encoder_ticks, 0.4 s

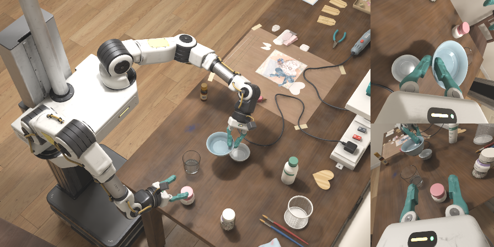R joints 8 49 6 112 -83 -61 -160, 485 -22 126, 32 88 -34, 94 -34 0, 61. L joints 67 105 94 81 116 -74 -47, 536 236 115, 15 -69 -71, -83 -47 29, 3. Torso joints 623. Camera 973 -594 1573, -35 45 -82, 80 59 -2
2142,2600,2121,3325,1103,1349,222,61,2815,3243,3117,2971,3371,1210,1518,3,623

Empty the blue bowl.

2142,2600,2121,3325,1103,1349,222,61,2815,3243,3118,2970,3372,1209,1518,0,623
